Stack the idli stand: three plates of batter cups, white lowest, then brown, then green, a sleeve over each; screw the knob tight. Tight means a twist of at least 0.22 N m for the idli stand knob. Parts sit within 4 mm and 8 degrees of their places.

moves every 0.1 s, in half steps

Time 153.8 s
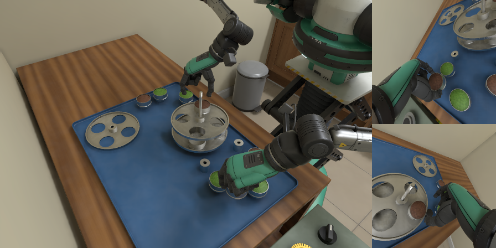C544 R506615408500600500400500509042t515508625i515586626m506543574r490540565l478539559e520561490 L528626327500600500600500493029t515483624i516422625m506456566r490460559l479460553e635577314

R443490562500446500500 L473416563500510500500
R443500551500442500500 L465438574500510500500i501518497m500499498r499499499l500499499
R441502541500442500500 L456460583500510500500
R440502534499444499500 L452482590500510500500
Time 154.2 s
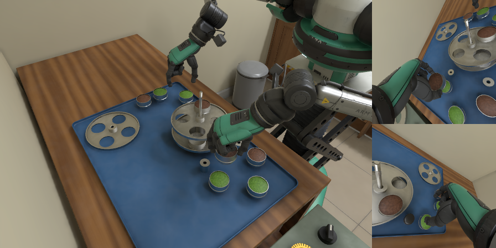C544 R494614419500600500405500468042t515508625i515586626m506543574r490540566l478539559e525562512 L521612343500600500599500485030t515484624i515422625m506455563r490459557l478459551e625575316

R437502528499444499500 L451496594500510500500r500498499e430500521
R435504521500442500500 L454506591500510500500e433500524
R435508515500442500500 L456512583500508500500e438504527
R435518510499444499500 L466516564501506501500
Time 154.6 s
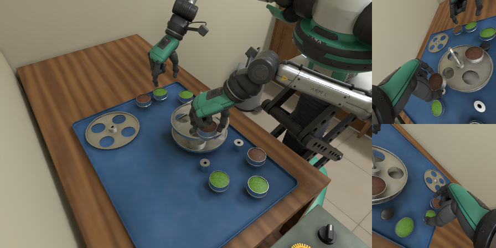C544 R480615424500600501427501432042t515508625i515586626m506543574r490540566l478539559e528564520 L511613363501600500598499478030t515484624i515422625m506455563r490457556l478458551e610575321

R436528505499444499500 L477516544
R439540503499444501500 L489514526
R442546500499448501500 L493508516500500500500
R452546498499458501500 L496504507
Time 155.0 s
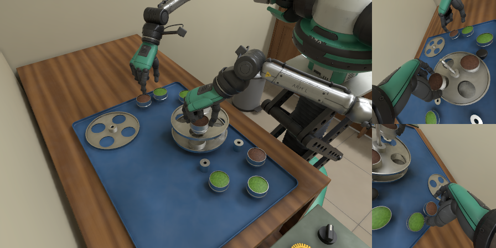C544 R466623425501600500460501409042t515508625i515586626m506543574r490540566l478539559e525569513 L507615370500600500597500477030t515484624i515422625m506455563r490457556l478458551e605577324

R465538496499468501500e485520458 L499502504500502500500
R479524499499480501500
R487512502500488503500 L501498501
R493506502501494501500
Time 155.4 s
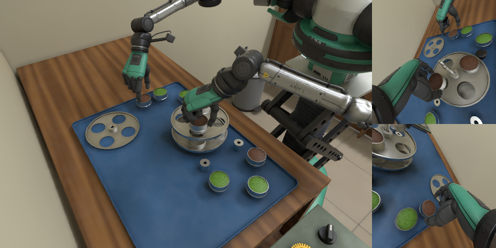C544 R460629424500600500476500403042t515508625i515586626m506543574r490540566l478539559e523573507 L507616370500600500597500476030t515484624i515422625m506455563r490457556l478458551e604577324

R497504500
R499502499
hold
hold
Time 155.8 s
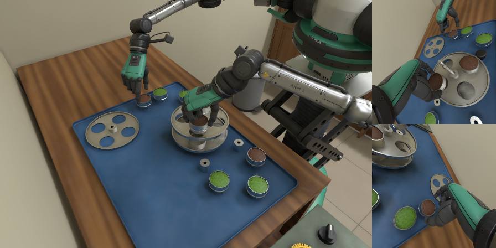C544 R460630424500600500477500403042t515508625i515586626m506543574r490540566l478539559e522573506 L507616370500600500597500476030t515484624i515422625m506455563r490457556l478458551e604577324

hold
hold
L497512500
R501502501 L494526500
R500514500 L496532501
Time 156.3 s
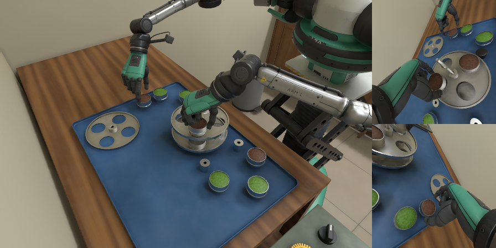C544 R460630424500600500476500403042t515508625i515586626m506543574r490540566l478539559e523573506 L506620370500600500597500476030t515484624i515422625m506455563r490457556l478458551e604579325

R500526500t499502500i500499500 L499528499
R501528499t500502500 L500518500
R501526499t500507500i501494500m500500499r500501498l501500499 L501510499t500486498i501513498
R501516501t500503500i500497500m500500501r500501500l501500500 Lt500495500i500505500
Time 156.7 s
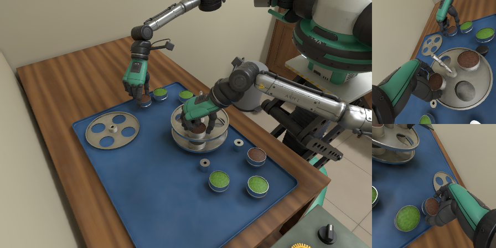C544 R460637424500600501477501403036t515512625i515582626m506543573r490540565l479539559e523576505 L506623370500600500597500476030t515484624i515422625m506455563r490457556l478458551e604581325

Rt500507500i500492500 Lt500501500i500499500
Rt500510500i500489500m500500501r500500501 L500498500t500501500i500499500
Ri500488500 Lt500502500i500498500
Rt500502499i500496499 Lt500502500i500498500
Rt501508498i501490498m500500497r500500498l500500498 Lt500506500i500494500m500500502r500501501l500501501
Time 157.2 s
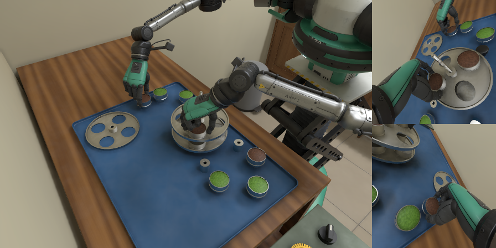C544 R460636424500600500476500403031t515514625i514578626m506543575r490540566l479539559e523576505 L506623370500600500597500476034t515486624i515419625m506455563r490457556l478458551e604581325

R500500500t501516497i502484497r500500497 Lt500506500i500495500m500501505r500500503l500502504
Rt501517497m500500497l500500497 Lm500500506r500501504l500501503
Rt501520497i502482497m500500497r500500497 Lt500502500m500500506r500503504l501501506
R501496499m500500497r500500497l501500498 L501496501m500500506r500502506
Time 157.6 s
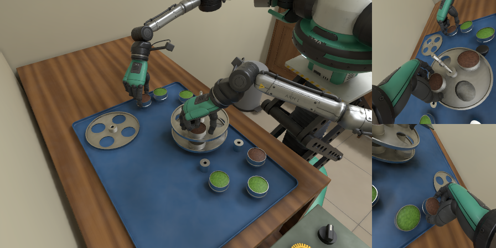C544 R460637424500600500476500403030t515515624i515577625m506544571r490540563l479540557e523576505 L506623370500600500597500476042t515492624i515414625m506456569r490458560l478460555e604581325

R507482493m500500497l501501498 L503482508m500501505l501501504
R515466484m500500497r500500497l501501498 L505462518500498500500r500500504l500500502
R525442474 L509436531500490500500e489468503
R533426468m500500497r500501497l500500498 L515418545500480500500l500500501e480458506
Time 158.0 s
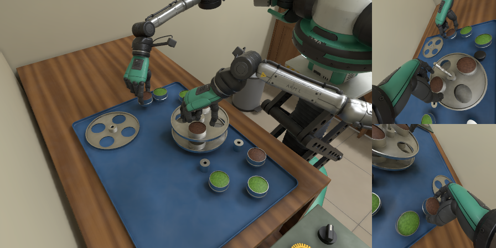C544 R463630421500600500476500403030t515515624i515577625m506544567r490540560l479540554e522573506 L507616374500600500598500479041t515492624i515414625m506457574r490460565l478461559e603577325

R539414463 L524420562500472500500r500500501
R544418457t502518497m500500497r500501497l500500498e499462496 L532442573499466499500t500501500
R553428445e497462489 L547468570497464500500
R561450437e497472483 L563496553500464500500
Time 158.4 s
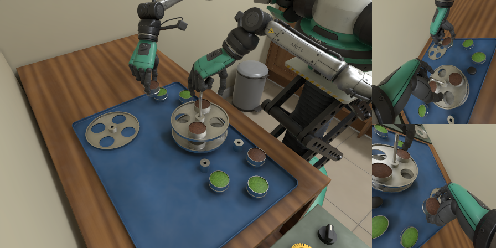C544 R472613411500600500476500403030t515515624i515577625m506544564r490541557l479540552e522565505 L514603388500600499600500503042t515493624i515414625m506457574r490460566l478461560e597570329

R569476431m500501499r499501499l500501499e495484476 L577522513500460500500
R572490425e495486470 L580534474500458500500
R571506427e494492463 L575544445501456499500
R564514434e494498461 L567548425500454497500
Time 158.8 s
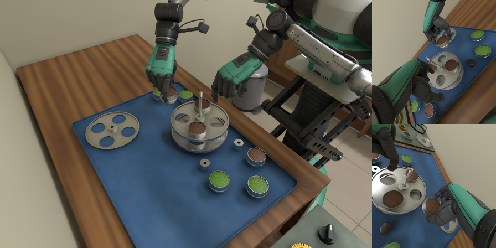C544 R487611396500600501476501403030t515515624i515577625m506545563r490542556l478541551e521562498 L530609385499600500594501533042t515493624i515414625m506457574r490460566l478461560e604572324

R550516451e497500472 L561550417500454497500
R535516467e498502482 L555554417499458499500
R521512481e498502487 L550562423499462499500
R511508488 L544564431500466497500
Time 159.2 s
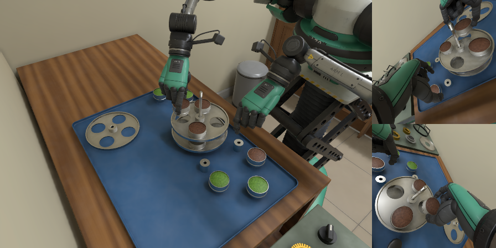C544 R495614388500600501477501403030t515515624i515577625m506545563r490542556l478541551e520562493 L542621368499600500579501561042t515493624i515414625m506457574r490460566l478461560e618576318

R506502494 L534554447500474497500
R503502497 L523540461499482499500
L514526477500490500500
L508516489500496500500
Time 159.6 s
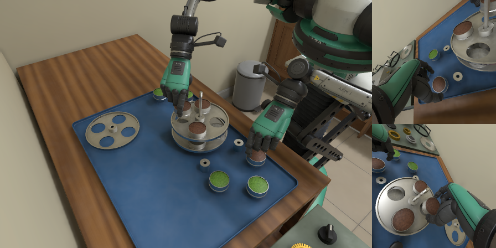C544 R496615387500600501477501403030t515515624i515577625m506545563r490542556l478541551e520562492 L548630359500600500570500572042t515493624i515414625m506457574r490460566l478461560e626579316

L504508493
L501504496500498500500
hold
hold
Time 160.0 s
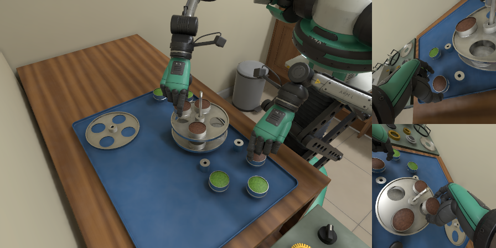C544 R496615387500600501477501403030t515515624i515577625m506545563r490542556l478541551e520562492 L548632358500600500569500573042t515493624i515414625m506457574r490460566l478461560e627580316

hold
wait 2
R500512500
R500524500 L501500501
R500530500 L501512501
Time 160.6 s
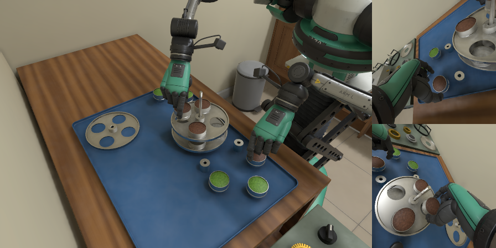C544 R496617387500600501477501403030t515515624i515577625m506545563r490542556l478541551e520564492 L548632358500600500569500573042t515493624i515414625m506457574r490460566l478461560e627580316

R500526500 L501526501t500498500i500503500
R501518499 L503530500
R501510499t501514498i501486498r500501500 L501524499t501493500i501507500m500500498r500500498l501500498
Rt500505500i500495500 L500514500t500497500i500503500m500500501r500499500l501500500
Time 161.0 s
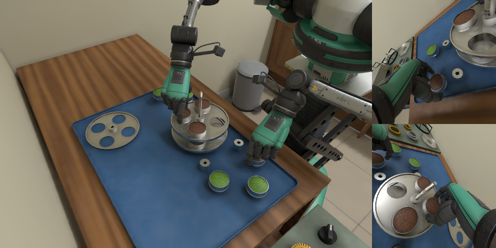C544 R496622386500600501477501403031t515515624i515577625m506545563r490542556l478541551e520566491 L548637358500600500569500573038t515491624i515418625m506457574r490460566l479461560e627582316

R500500500t500499500i500501500r500499500 Lt500492500i500508500m500500501r500500501
Rt500499500i500501500r500499500 Lt500490500i500511500r500500501l500500501
Rt500498500i500502500 Lt500490500i500511500
Rt500498500i500502500 Lt501498499i501504499
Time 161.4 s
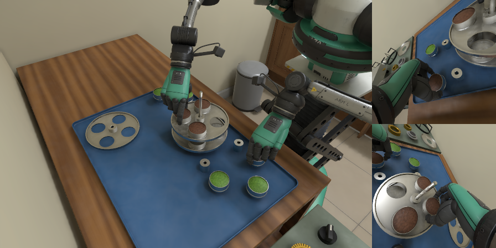C544 R496622386500600501477501403033t515513624i515579626m506545563r490541556l478541551e520566491 L548638358500600500569500573031t515486625i514423626m506457574r490460566l479461560e627582316

Rt500495500i500506500m500500502r500500501l500499501 Lt501491499i502510498m500500497r500500498l500500498
Rm500499506r500499502l501498503 Lt501484497i502516496r500500497
Rm500498507r500499506l500498505 Lt501482497m500500497l501500497
Rm500499507r500499504 Lt501480497i502517497m500500497r500500497
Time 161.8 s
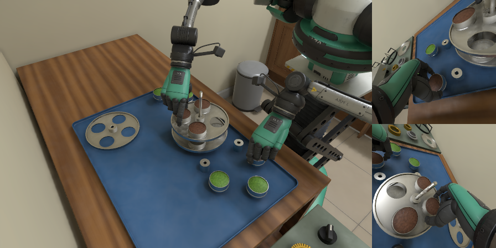C544 R496622386500600501477501403040t515509624i515585626m506544567r490541558l479540553e520566491 L548638358500600500569500573030t515486624i515424625m506457572r490460564l479461558e627582316

R497496500m500500505r500500503 L500496500t501481497m500500497r500500497l501499497
R487484502m500501504r500500502l501500502 L494484506500496500500i502518497m500500497
R472470503499502499500r500500502 L486468512499492501500m500500497r500500497l500500498
R444462507497516494500r500500502l501500502 L475446520497486500500m500500497r500500497l500500498e448486511
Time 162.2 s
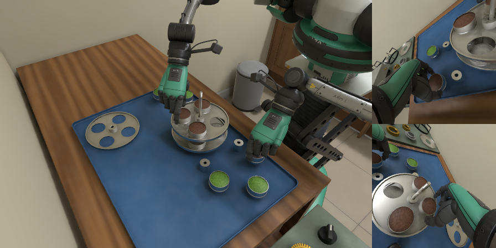C544 R494620387500600501476501403041t515508624i515585626m506543573r490540562l478539557e520565491 L547636359500600500567500574030t515485624i515424625m506456568r490460561l479460555e624582317

R420462509496532487500r500500502l500500502 L469430529499478499500e428480520
R408476512494542483500r500500502 L462420533500470500500m500500497r500499498l500499498e414474528
R408492512490550482500t500503500i500499500r500500502 L458420538500466500500e407458536
R411504512490552482500t500508500i500493500l500500501 L451432545500466497500e402438547
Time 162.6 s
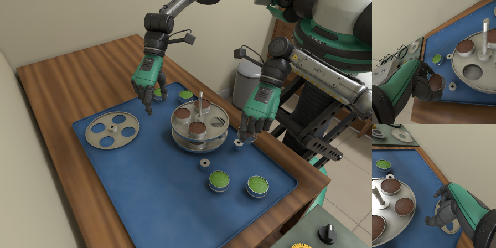C544 R475613389512599493449500414041t515508624i515585626m506544574r490540565l478539559e519565488 L539619366499600500550500587030t515485624i515424625m506456565r491459558l479459553e607576323

R417506511487552485500t500501500i501500500 L444448552499468499500m500499498r499499499l500499498e405428558
R422514511486552486500t501505500i501495500m500500499l501500500 L442478555500470500500e415440568
R427522513484554488500t500501500i500498500m500500501 L443502553500476500500e429456568
R431532511483554489500t500504500i500496500 L454512539500484500500r500499499e449466556
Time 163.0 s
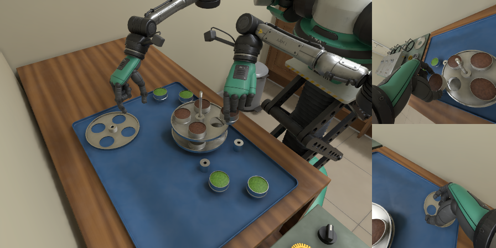C544 R459615391518596479423500436035t515513624i515581626m506544574r490540566l479539559e520566484 L528613376500600500531500595030t515485624i515424625m506455563r490459557l478459551e588563337

R437548511481552490500t500504500i500495500m500500501 L471516525500488500500e467474540
R439554508480550492500t500504500 L483510514e482480524
R444560510480548495500t500505500i500494499m500500499 L490506510500498503500e492490511
R452552509484538499500t500501500i500499500 L494502506e496490507
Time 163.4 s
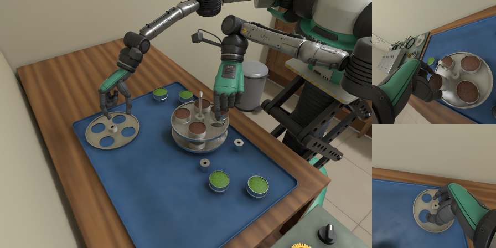C544 R445625392514590459405501469028t515517624i515576626m506544575r490540566l479539559e520572481 L522616381501600500524500597030t515485624i515424625m506455563r490458556l478458551e584559343

R463540506490526499500 L497502503e497488506
R476526502494516500500 Le500490503
R486516500496510501500
R492506500499506501500
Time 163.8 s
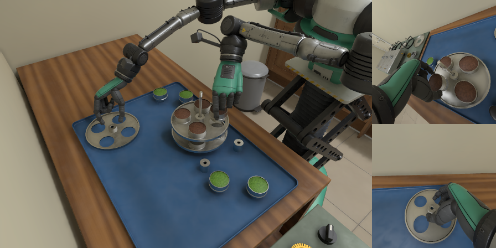C544 R438633393507587451401501486027t515518624i515576626m506544574r490540566l479539559e521576477 L521616382500600500524500597030t515485624i515424625m506455563r490458556l478458551e583557344

R497504500
L501498499500498500500
hold
hold
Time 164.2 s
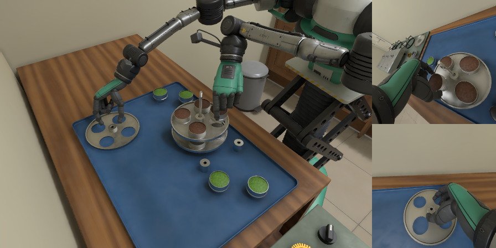C544 R437634393506587451401500488027t515518624i515576626m506544574r490540566l479539559e521577476 L522616382500600500523500597030t515485624i515424625m506455563r490458556l478458551e583557344

L501500501
hold
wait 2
L499512499e499490504
L500526497e499488504
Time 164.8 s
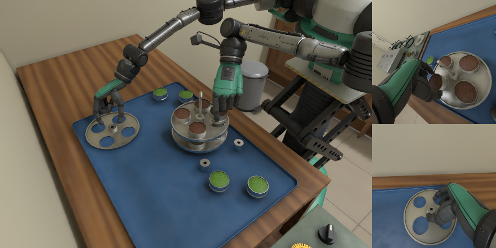C544 R437634393506587451401500488027t515518624i515576626m506544574r490540566l479539559e521576476 L521618381500600500523500597030t515485624i515424625m506455563r490458556l478458551e583557344

R500500500 L501530499e499498501
L501528501e496504504
L500518500e497506503
L500508500t500486498i501514498r500499500
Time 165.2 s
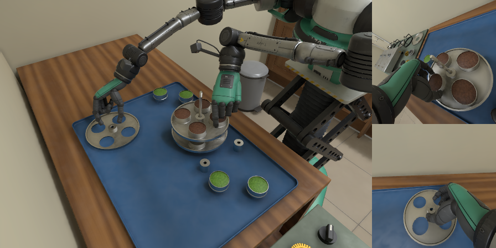C544 R437634393506587451401500488027t515518624i515576626m506544574r490540566l479539559e521577476 L521623381500600500523500597030t515485624i515424625m506455563r490458556l478458551e583557345

L501502501t500495500i500505500
Lt500501500i500499500r500501500
Lt500502500r500501500
Lt500502500i500498500
Lt500502500i500498500
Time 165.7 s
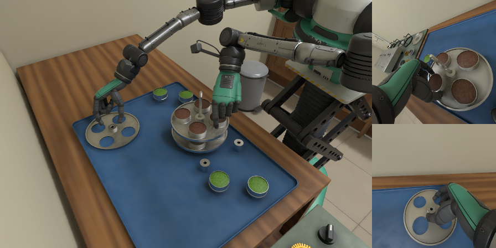C544 R437634393506587451401500488027t515518624i515576626m506544574r490540566l479539559e521577476 L522623381500600500523500597034t515488624i515421626m506455563r490458556l478458551e583557345

Lt500505500i500494500m500500502r500500501l500501501
Li500494500m500501506r500502503
Lt500503500r500501506l500501504
Lm500500506l500501504
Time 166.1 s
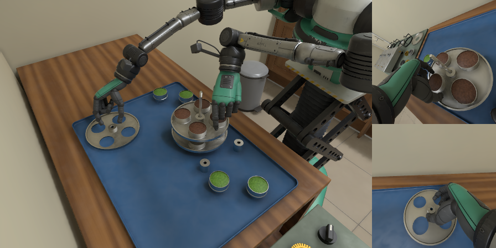C544 R437634393506587451401500488027t515518624i515576626m506544574r490540566l479539559e521577476 L522623381500600500523500597041t515492624i515416626m506456567r490460559l478460552e583557345

L503498500m500500506r500500503l501501506
L511486494m500500505r500500502
L520472488500502500500r500500502l501501504e517470486
L529472484501512504500r500500502l500500502e531456474
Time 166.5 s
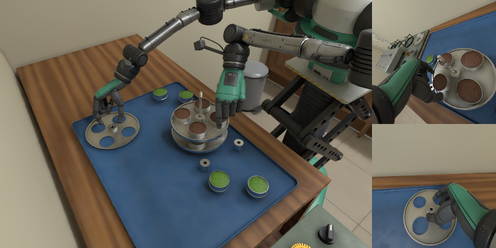C544 R437634393506587451401500488027t515518624i515576626m506544574r490540566l479539559e521577476 L524620380499600500525500597041t515492624i515415626m506456573r490460564l479461559e584554343

L532480481503522511500m500500501r500500502e546464458
L532492481506530514500r500500502
L528500480507534515500t500498500i500502500
L528512480509540517500t500492500i500508500
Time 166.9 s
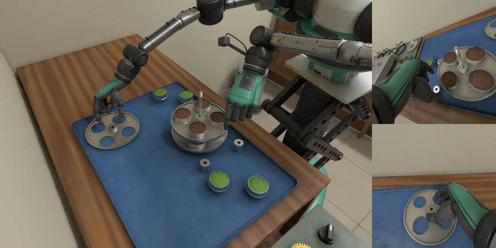C544 R437634393506587451401500488027t515518624i515576626m506544574r490540566l479539559e521577475 L530619376489599506547500588040t515491624i515416626m506456574r490460566l478461559e596550332

L527516481512544520500t500498500i500501500
L525520483515548520500t500492500i501507500m500500499r500500499l500500499
L522524483517548517500t500498500i500503500m499500500r500500501l501500500
L518528484520548517500t500497500i500505500m499500500e604532458
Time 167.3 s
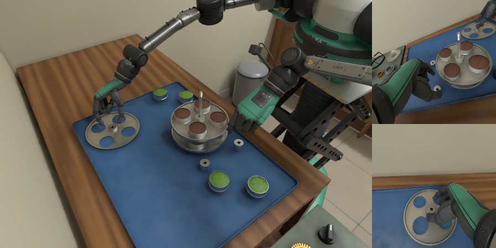C544 R437634393506587451401500488027t515518624i515576626m506544574r490540566l479539559e521577476 L535623373481596522575499566030t515485624i515423626m506456574r490460566l479461559e616556319

L514530486520548517500t500497500m500500501r500500501l500500501
L511532486520546514500t500494499i500507499m501500500r500500499l500501500
L507532487520542511500t500499500i500501500r500500499
L504528487516532507500t500497500i500504500l501500500
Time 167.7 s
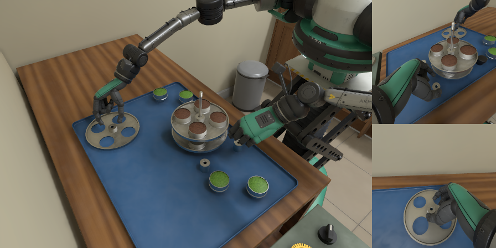C544 R437634393506587451401500488027t515518624i515576626m506544574r490540566l479539559e521577476 L537629371482590540591500541024t515481624i515427625m507457574r490460566l479461559e634562314

L501522490511524505500t500501500i500498500l500499500
L500516494509514503500
L500510497504508501500t500501500
L501504499503504500500
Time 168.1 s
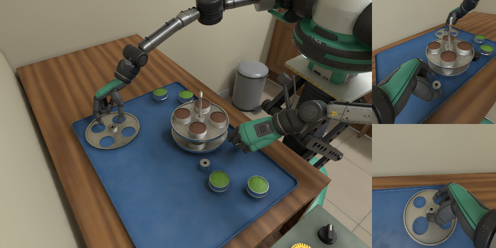C544 R437634393506587451401500488027t515518624i515576626m506544574r490540566l479539559e521577476 L538633370485587547596500529025t515482624i515425625m507457574r490460566l479460559e637563313

L501502499
hold
hold
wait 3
L499514501
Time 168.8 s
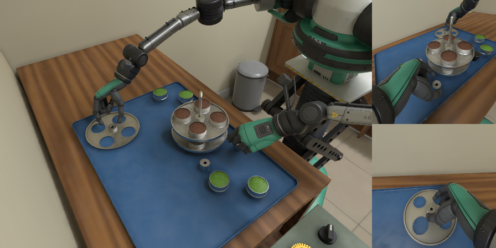C544 R437634393506587451401500488027t515518624i515576626m506544574r490540566l479539559e521577476 L538633370486587548596500529026t515482624i515425625m507457574r490460566l479460559e637563313

L499528501t500497500i500502500
L500532500t500498500e487510502
L501528499t501492499i501507499m500500499r500500499l500500499
L501518501t500497500i500503500m499500500r500500501l500501500
